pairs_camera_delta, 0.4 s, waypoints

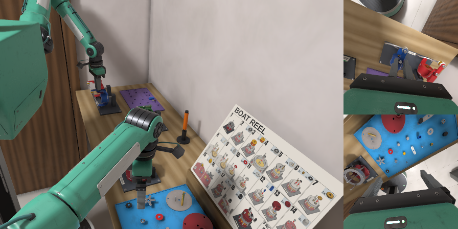R -83 203 706, -8 86 50, 6 51 -86, 110. L -405 -150 1385, -7 86 51, -58 -45 68, 15. Base. Camera 1536, 8 -86 -50

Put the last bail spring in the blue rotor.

R: position x=+0 y=-1 z=+0 rotation rx=+0.0 ry=+0.0 rz=-0.1 | L: position x=+1 y=-4 z=-2 rotation rx=+3.4 ry=-40.2 rz=-23.4 grip=-4 | base forward=+1 left=+0 turn_left=+0.0
